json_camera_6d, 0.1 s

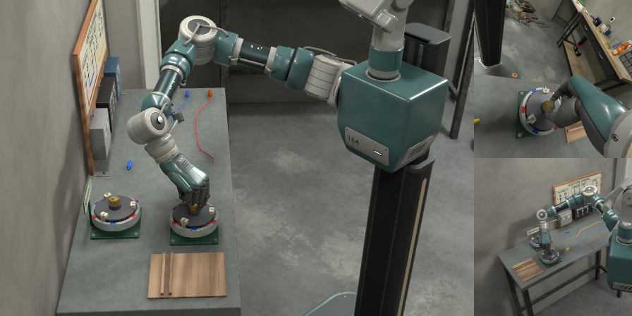R -103 109 1610, -1 82 57, 89 27 -37, 8, tips 15 30 123, 15 62 125, 7 45 63, -10 43 56, -22 42 51. Base. Camera 1063, 1 -83 -55
{"arm": {"position": [-0.103, 0.109, 1.610], "rotation": [0.458, -0.506, 0.731, 0.889, 0.266, -0.373], "gripper": 0.008, "thumb": [0.015, 0.030, 0.123], "index": [0.015, 0.062, 0.125], "middle": [0.007, 0.045, 0.063], "ring": [-0.010, 0.043, 0.056], "little": [-0.022, 0.042, 0.051]}, "base": [0.000, 0.000, 0.000]}

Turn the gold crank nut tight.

{"arm": {"position": [-0.103, 0.108, 1.611], "rotation": [0.811, -0.326, 0.485, 0.584, 0.460, -0.669], "gripper": 0.000, "thumb": [0.019, 0.043, 0.119], "index": [0.018, 0.047, 0.120], "middle": [0.007, 0.045, 0.063], "ring": [-0.011, 0.043, 0.055], "little": [-0.022, 0.042, 0.051]}, "base": [0.000, 0.000, 0.000]}
